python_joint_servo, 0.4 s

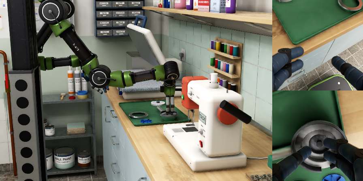R joints 6 28 72 41 -101 94, 636 -204 52, 0 0 -100, -3 -100 0, 18, tips 0 -19 146, 12 17 147, -12 16 147. L joints 4 -45 139 56 -84 41, 295 92 99, 63 -32 -71, -46 -89 0, 44, tips 0 31 146, 12 -30 147, -12 -30 147. Torso joints 719. Base. Camera 347 -2096 621, 6 97 -23, 100 -7 -1
right.servo_j([0.098, 0.494, 1.264, 0.712, -1.756, 1.635])
right.gripper.move(0.018)
right.move_thumb(0.000, -0.019, 0.146)
right.move_index(0.012, 0.017, 0.147)
right.move_middle(-0.012, 0.016, 0.147)
left.servo_j([0.063, -0.785, 2.428, 0.986, -1.474, 0.719])
left.gripper.move(0.044)
left.move_thumb(0.000, 0.031, 0.146)
left.move_index(0.012, -0.030, 0.147)
left.move_middle(-0.012, -0.030, 0.147)
torso.move(0.719)
base.move(0.000, 0.000, 0.000)

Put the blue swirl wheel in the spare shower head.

right.servo_j([0.116, 0.404, 1.449, 0.722, -1.800, 1.738])
right.move_thumb(0.000, -0.018, 0.145)
left.servo_j([0.062, -0.786, 2.429, 0.986, -1.473, 0.719])
left.move_thumb(0.000, 0.031, 0.145)
